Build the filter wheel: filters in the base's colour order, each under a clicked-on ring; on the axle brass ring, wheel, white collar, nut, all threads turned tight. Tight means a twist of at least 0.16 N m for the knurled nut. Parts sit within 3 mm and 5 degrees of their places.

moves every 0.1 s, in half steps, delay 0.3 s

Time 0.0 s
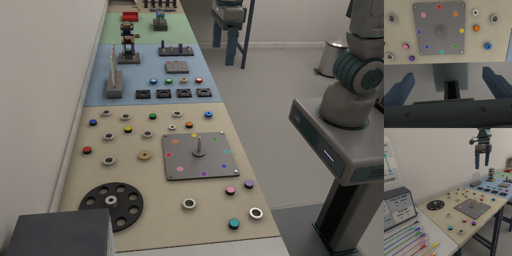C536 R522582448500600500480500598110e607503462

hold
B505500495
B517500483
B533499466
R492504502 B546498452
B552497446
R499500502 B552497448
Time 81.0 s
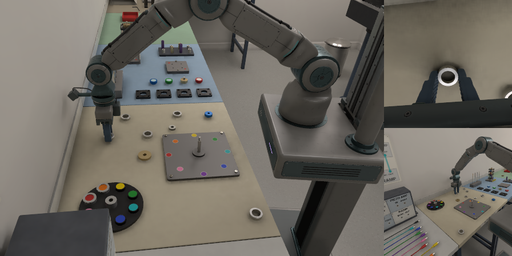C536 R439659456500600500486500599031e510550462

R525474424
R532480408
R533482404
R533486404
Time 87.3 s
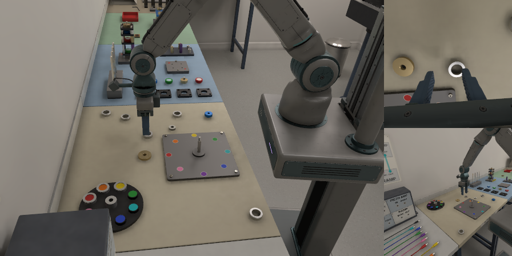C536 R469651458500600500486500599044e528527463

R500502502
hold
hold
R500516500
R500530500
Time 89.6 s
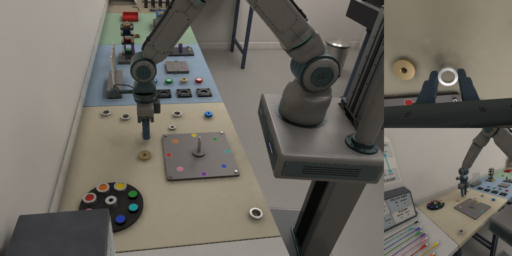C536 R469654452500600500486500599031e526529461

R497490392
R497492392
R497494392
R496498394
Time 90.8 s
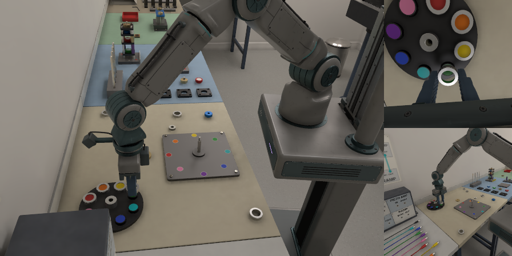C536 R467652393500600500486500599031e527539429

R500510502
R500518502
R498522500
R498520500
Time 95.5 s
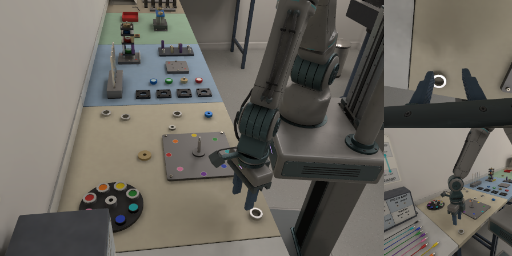C536 R540650382499600500455500590044e563517423

hold
hold
hold
hold
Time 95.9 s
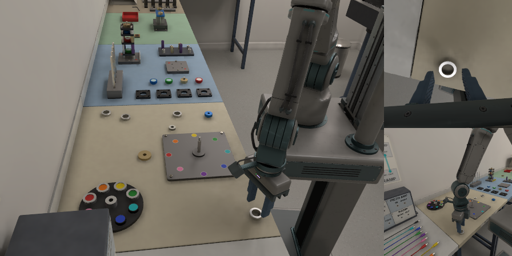C536 R546653381499600500451500587044e564518421

R500516500
R500530500
R500530500
R500520500
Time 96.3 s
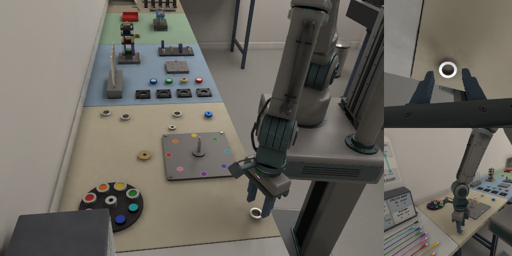C536 R546653381500600500451500587044e564518421

R500510502
hold
hold
R498500500500500500460
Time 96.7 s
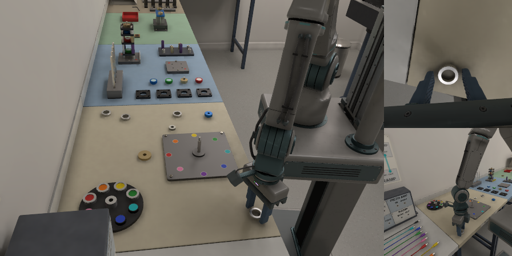C536 R546659381500600500451500587044e562521417

R498500500500500500460
R500500500500500500467
hold
hold
hold
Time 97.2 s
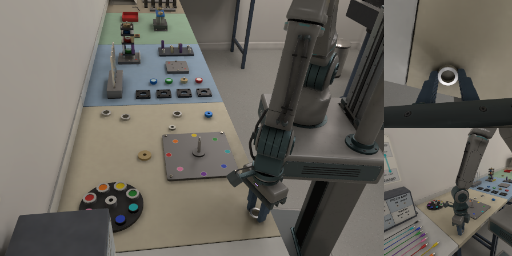C536 R546659381500600500451500587032e562521417

R490486500500498500500
R476474502500496500500
R443472501500492500500
R414476500500488498500
R397482499500488498500
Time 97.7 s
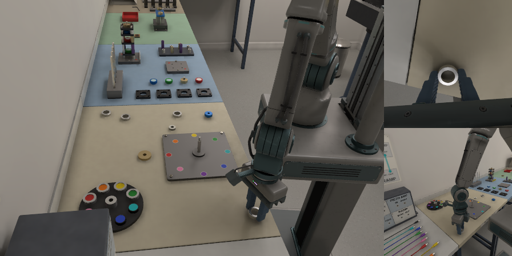C536 R544657381500600500451500587031e562521418

R393486500500488500500
R395488500500488502500
R395490500500488502500
R393492500498486500500
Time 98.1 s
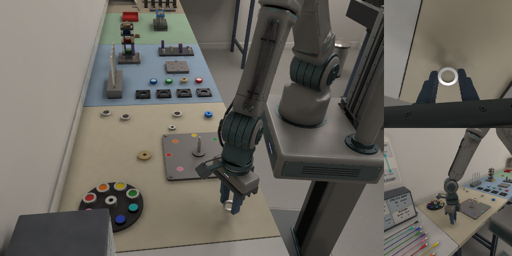C536 R525653381501600500444500583031e554521424

R393492500498486500500
R393494500500488500500
R395498500500488500500
R397500499500488502500
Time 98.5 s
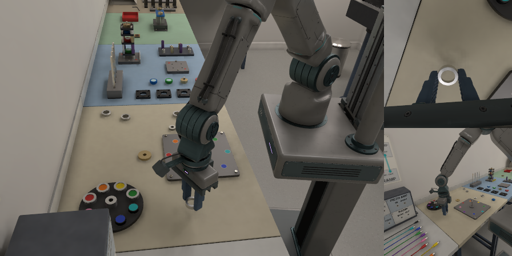C536 R502650382500600500436500576031e542526427

R403502500499488502500
R424506501498488500500
R447510500500488500500
R469510499500490502500
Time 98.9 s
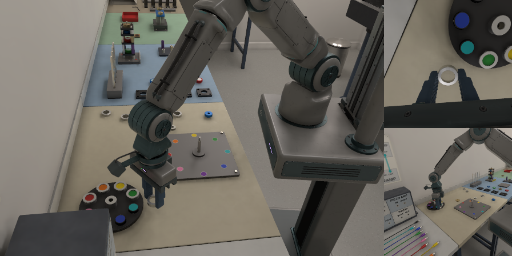C536 R479650382500600500429500570031e531535429

R489506498
R498502500
hold
hold
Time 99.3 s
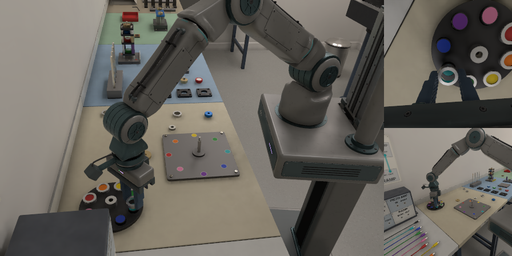C536 R469652382500600500423500564031e524543430

R500508500
R502516501
R500522502
R500520500
R500514500
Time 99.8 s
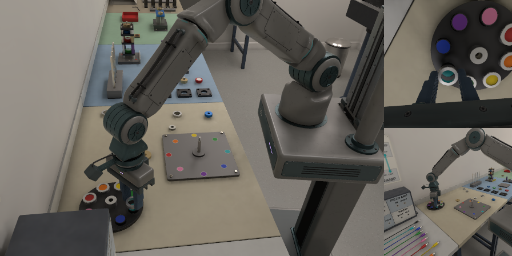C536 R469653382500600500423500564031e523544430

R500506500500500500510
R500500500500500500504
R500500500
hold
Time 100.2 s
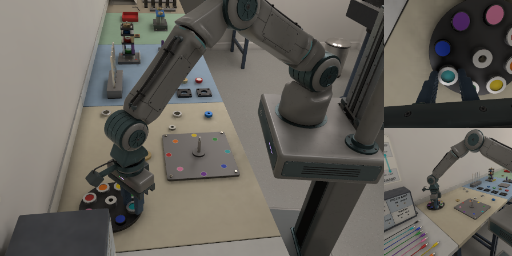C536 R469657382500600500423500564031e522546429

hold
hold
hold
hold
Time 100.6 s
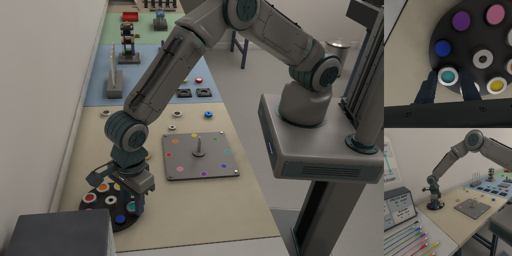C536 R469657382500600500423500564035e522546429

R500486500
R500476500
R500480500
R500494500500500500483
R500502500
R500506502
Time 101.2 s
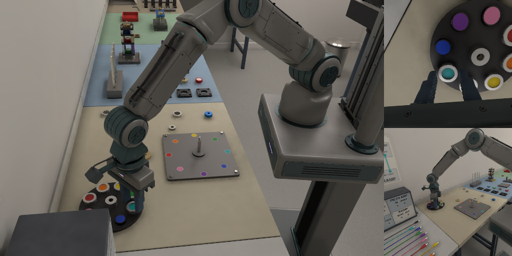C536 R469654382500600500423500564035e523544429

R500510502
R500512500
R500518500
R500522500
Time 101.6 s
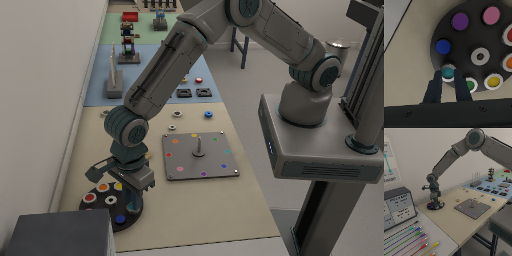C536 R469654382500600500423500564018e523544429

R500534500
R500542500
R500544500
hold
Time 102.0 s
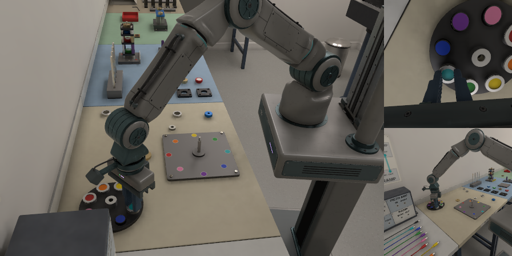C536 R469655382499600500423500564019e522545429

R501542498
hold
R502540500
R502522500
R500498502
R497464521500504498500
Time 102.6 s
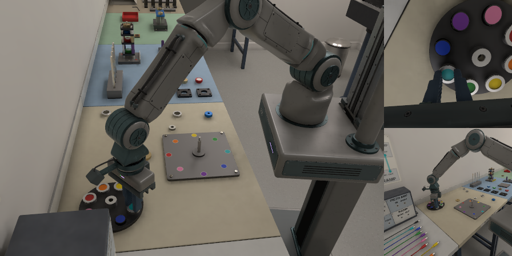C536 R469656382499600500424499564019e522546429

R490432545500508500500
R483434576500510500500
R479460593500510500526
R477480604500510500500
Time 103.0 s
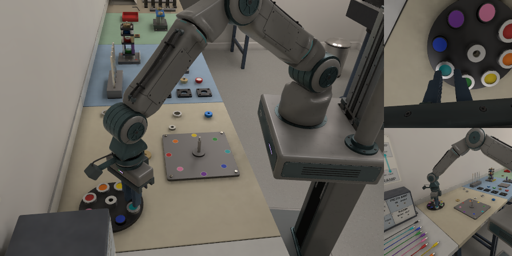C536 R468648386500600500425500567018e525540433

R477488606500508500500
R477494606500508500500
R475498606500510500500
R478504608500510500500
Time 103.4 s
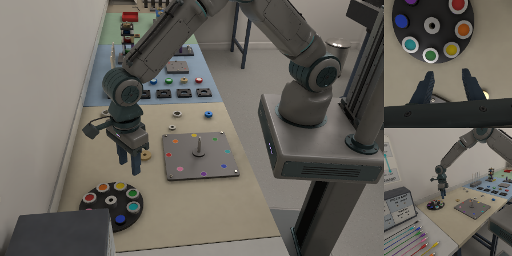C536 R464643405500600500430500571044e526534442

R477506606500510500500
R477508606500510500500
R475510606500508500500
R475514606500508500500
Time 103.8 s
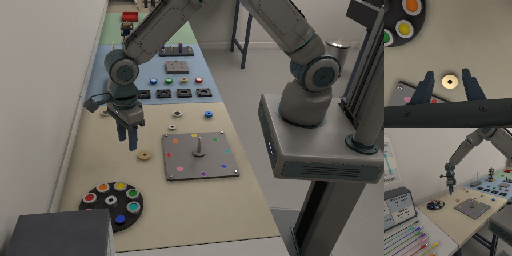C536 R459642429500600500435500576044e525531454

R477516604500510500500
R477518604502510500500
R477518604502508500500
R478520602500508500500
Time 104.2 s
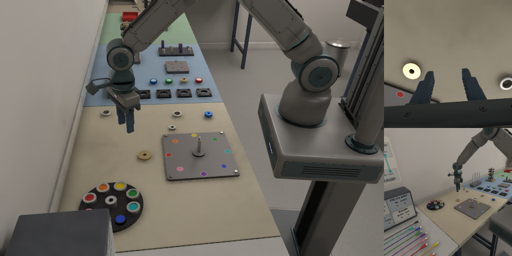C536 R454645452500600499440500580044e523532465

R481524595500510500500
R483524576500510500500
R488522554500508500500
R493514530500506502500
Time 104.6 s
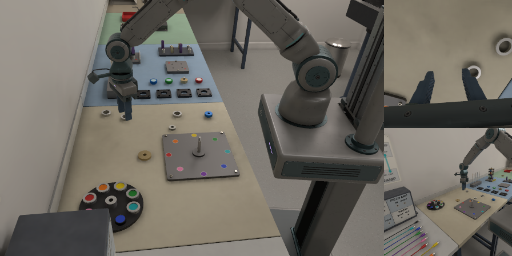C536 R450649475500600500446500584044e520537476

R497508513
hold
hold
hold
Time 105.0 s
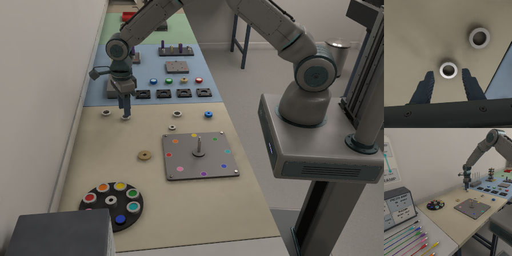C536 R447653485500600500451500587044e517541482

R502514500
R502528500
R500530500
R500522500
